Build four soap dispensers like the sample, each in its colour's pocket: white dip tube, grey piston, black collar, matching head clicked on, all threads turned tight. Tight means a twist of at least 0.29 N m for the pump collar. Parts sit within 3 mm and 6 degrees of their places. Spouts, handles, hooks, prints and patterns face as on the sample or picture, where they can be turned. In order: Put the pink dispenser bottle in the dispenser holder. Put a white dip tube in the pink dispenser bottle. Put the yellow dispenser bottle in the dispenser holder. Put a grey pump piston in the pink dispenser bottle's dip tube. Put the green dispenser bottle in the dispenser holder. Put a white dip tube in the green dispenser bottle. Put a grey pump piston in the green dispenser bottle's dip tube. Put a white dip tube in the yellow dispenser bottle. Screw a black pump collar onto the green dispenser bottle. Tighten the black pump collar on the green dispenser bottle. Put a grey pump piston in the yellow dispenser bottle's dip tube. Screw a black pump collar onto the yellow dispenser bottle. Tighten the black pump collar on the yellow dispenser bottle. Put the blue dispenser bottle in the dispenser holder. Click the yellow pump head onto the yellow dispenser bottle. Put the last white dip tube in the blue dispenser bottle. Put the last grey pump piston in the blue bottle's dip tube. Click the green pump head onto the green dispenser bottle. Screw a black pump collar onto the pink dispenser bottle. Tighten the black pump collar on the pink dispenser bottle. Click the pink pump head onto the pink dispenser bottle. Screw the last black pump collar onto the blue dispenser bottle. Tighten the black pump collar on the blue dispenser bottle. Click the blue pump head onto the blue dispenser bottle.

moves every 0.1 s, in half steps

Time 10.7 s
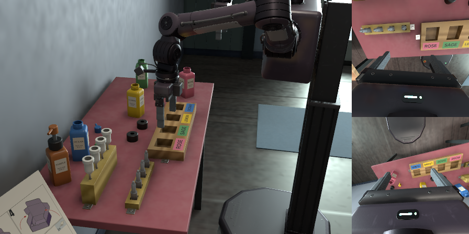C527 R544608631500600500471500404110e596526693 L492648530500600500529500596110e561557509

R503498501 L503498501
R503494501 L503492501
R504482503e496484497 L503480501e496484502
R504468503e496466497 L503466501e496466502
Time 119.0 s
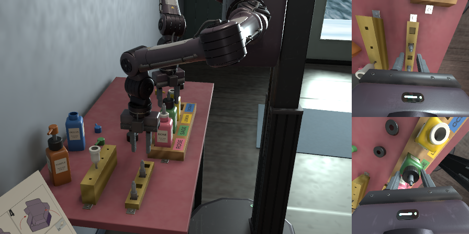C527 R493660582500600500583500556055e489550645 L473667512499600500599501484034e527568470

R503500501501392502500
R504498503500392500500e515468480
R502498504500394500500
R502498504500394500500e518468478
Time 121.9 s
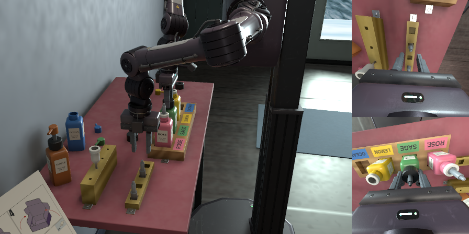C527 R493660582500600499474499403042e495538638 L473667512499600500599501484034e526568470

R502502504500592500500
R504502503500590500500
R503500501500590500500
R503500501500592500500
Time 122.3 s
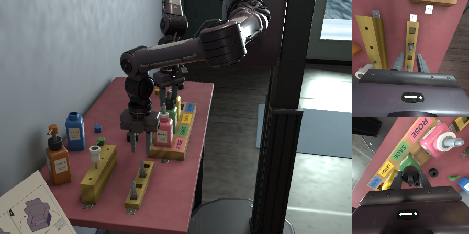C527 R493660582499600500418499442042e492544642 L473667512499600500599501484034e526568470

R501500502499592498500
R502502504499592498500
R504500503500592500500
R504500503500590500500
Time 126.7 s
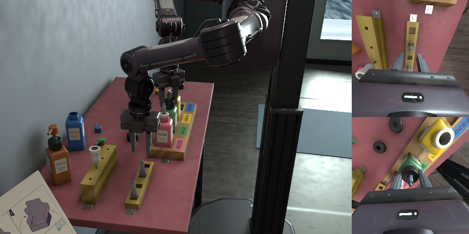C527 R493660582500600500582500558043e486566651 L473667512499600500599501484034e526568470

L505530502e492520502
L505538502
L504538503
R501498502 L501534502
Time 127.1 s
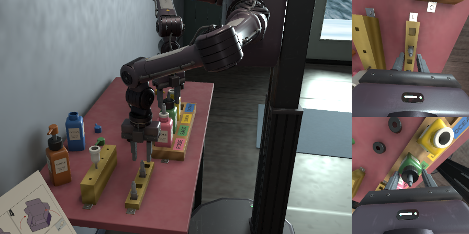C527 R493661582500600500582500557061e486566651 L473675512500600500599500484034e525571471

R501498502 L504532503e486514504
R501498502498502501500e500506500 L503530501e489516505
Re500498500 L503524501
L501514502
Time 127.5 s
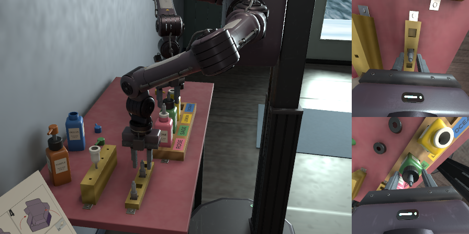C527 R493660582500600500583500556061e486566651 L473682512500600500599500484034e523574472

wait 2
L504496503500500500472
hold
L501498502
hold
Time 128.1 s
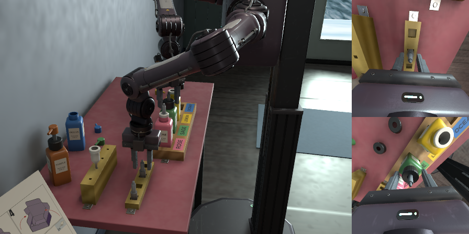C527 R493660582500600500583500556061e486566651 L473683512500600500599500484032e522574472

hold
hold
hold
hold
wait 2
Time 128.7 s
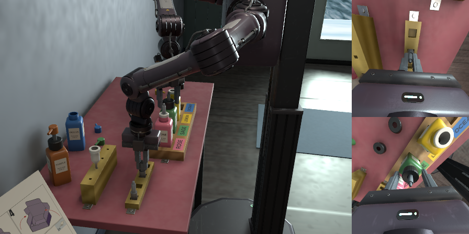C527 R493660582500600500583500556061e486566651 L473683512500600500599500484011e522574472

R503480501e503478496 L503476501
R502460504500498500500e507448497 L501452506
R494442516500490500500e515422508 L491436528
R483432534500480500505e519424531 L480430556
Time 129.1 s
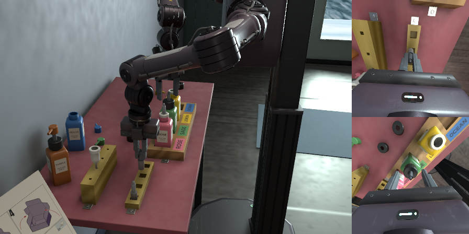C527 R492651584500600500580500560061e487555652 L472672516499600500599501485011e523572471

R465442563500468500500 L469432585
R449458585500456500500 L466442602
R442472593500446500500 L472450610e419474558
R444478592500438500500 L481452615e421462568
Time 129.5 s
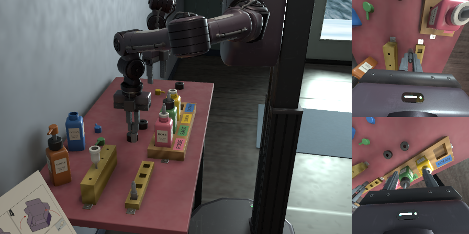C527 R480642602500600499554500584066e492545668 L464660538500600500599500484011e508567481

R446480592500434500500 L491454614e427452576
R446482593501434502500 L503456611e438448580
R444484592501434502500 L513456613e446450583
R443488595502434499500 L523458615e453454588
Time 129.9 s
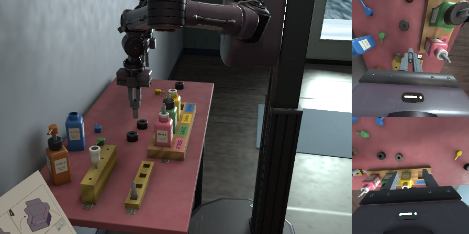C527 R467639622500600500506500600066e499540682 L465650563499600500599501484011e494556498

R442488593502440499500 L531460614e460462589
R446488587501448502500 L540464609e471460589
R456490576501458502500 L553466605e477464588
R466492560500470500500e506512522 L564466600e482476584
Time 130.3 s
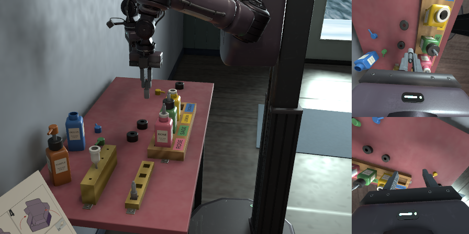C527 R457637639500600500473500596066e505537689 L473644585500600500599500484011e487547518

R477492540500482500500e500516515 L573470594e485488582
R486496526501490502500 L576478588e493480585
R492496515501494502500 L577486575e502474581
R496498506 L573494561e502486570
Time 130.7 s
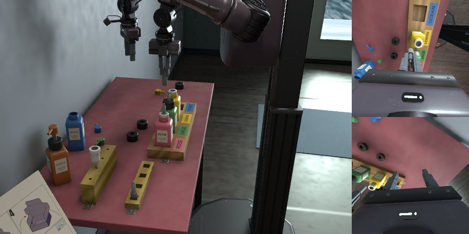C527 R452636646500600499463500593066e506539692 L491639606499600499599501484011e485542536

L556506540e499502549
R499498498 L535514523
L518514509
R501498497 L505510502
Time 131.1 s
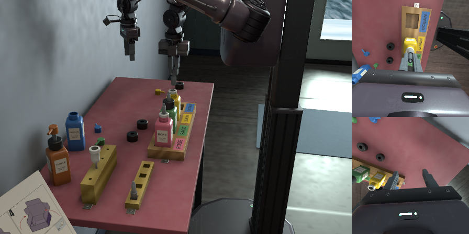C527 R452636647500600500463500593066e506539691 L497641611500600500599500484011e485543544

hold
hold
R504498498
hold
hold
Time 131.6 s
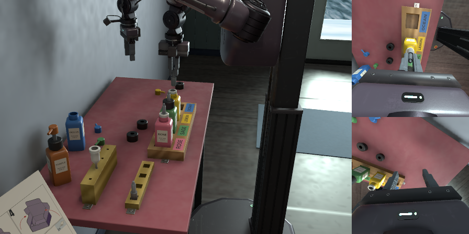C527 R452636647500600500464500593066e506539692 L497642611500600500599500484011e485543545

hold
R502498495 L502500495
R501498493 L503500492
R502498495
hold
